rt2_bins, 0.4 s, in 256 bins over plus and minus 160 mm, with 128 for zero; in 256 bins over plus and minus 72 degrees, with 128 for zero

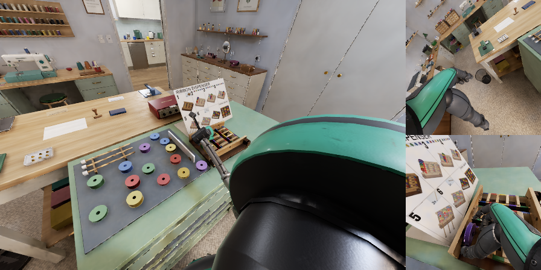R 513 -527 64, 66 -13 -74, -19 -98 0, 46, tips 15 4 124, 15 88 125, 6 43 73, -10 41 64, -21 39 58. L 396 451 455, 0 0 -100, -100 0 0, 96, tips 15 12 123, 21 -106 124, 4 -106 125, -13 -107 122, -28 -104 102. Base. Head -48 37. Camera 102 -65 563, 50 -59 -63, -74 -67 4

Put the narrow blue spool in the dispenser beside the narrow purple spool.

0 136 137 170 117 135 141 131 128 128 128 128 128 128 128 128 129 128 127 129 128 128 129 128 128 128 128 128 128 0 128 128 128 128 128 128 128 128 128 128 128 128 128 128 128 128 128 128 128 128
